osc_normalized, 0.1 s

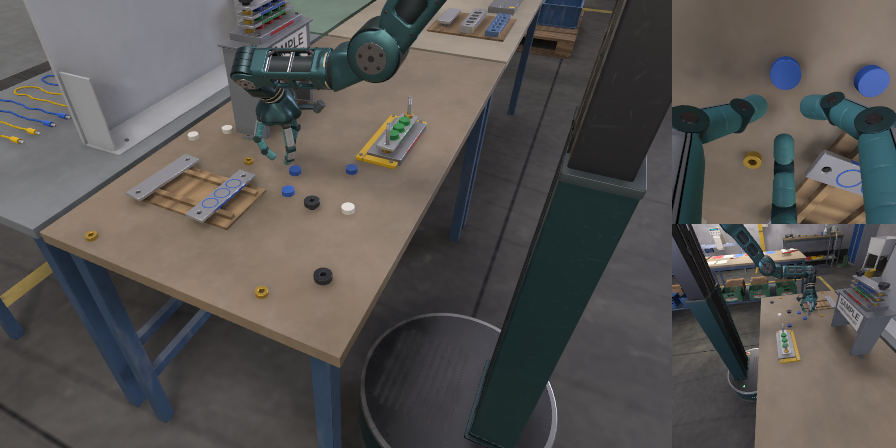R 510 -25 853, 0 0 -100, 9 100 0, 32, tips 0 -24 153, 21 12 152, -21 12 153. Base. Camera -33 763 1442, 35 -68 -65, -89 -45 -2

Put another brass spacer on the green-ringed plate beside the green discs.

[0.000, 0.000, 0.000, 0.000, 0.000, 0.000, 0.56, 0.000, 0.000, 0.000, 0.000, 0.000, 0.000, 0.000, 0.000, 0.000, 0.155, 0.000, 0.000]
